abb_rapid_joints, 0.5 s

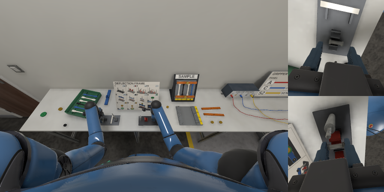R joints -19 7 91 0 -98 109, 458 -84 73, 0 0 -100, -100 0 0, 38. L joints 25 10 85 0 -95 -115, 459 389 58, 0 -1 -100, -100 0 0, 60. Torso joints 830. Base. Head 0 54. Camera 104 0 897, 59 0 -81, 0 -100 0
T_ROB_R: MoveAbsJ [-19.1,6.9,91.2,0.1,-98.0,109.1], vmax, fine, tool0;
T_ROB_R: g_MoveTo 38.3;
T_ROB_L: MoveAbsJ [24.8,9.8,84.8,0.4,-94.6,-115.0], vmax, fine, tool0;
T_ROB_L: g_MoveTo 59.6;
Set_torso [830.1];
Set_base [0.0,0.0,0.0];
Set_head [0.1,54.0];

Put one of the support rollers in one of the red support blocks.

T_ROB_R: MoveAbsJ [-19.2,6.8,89.5,0.1,-96.2,109.1], vmax, fine, tool0;
T_ROB_R: g_MoveTo 0.2;
Set_base [0.0,-0.1,0.0];
